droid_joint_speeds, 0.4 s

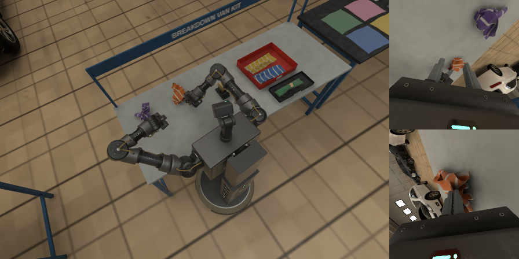R joints 105 4 -124 104 -65 -47 102, 643 -76 50, 82 0 -57, -57 0 -82, 2. L joints 135 45 -114 139 -56 -5 100, 474 201 199, 50 -29 -82, 87 17 47, 45. Torso joints 604. Base. Camera -284 329 1407, 41 -19 -89, -57 -82 -9

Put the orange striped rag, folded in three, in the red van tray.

[0.24, 0.00, 0.08, 0.08, -0.14, 0.24, 0.07, 0.97, 0.00, 0.00, 0.00, 0.00, 0.00, 0.00, 0.00, 0.59, -0.001, 0.000, 0.000, 0.000]
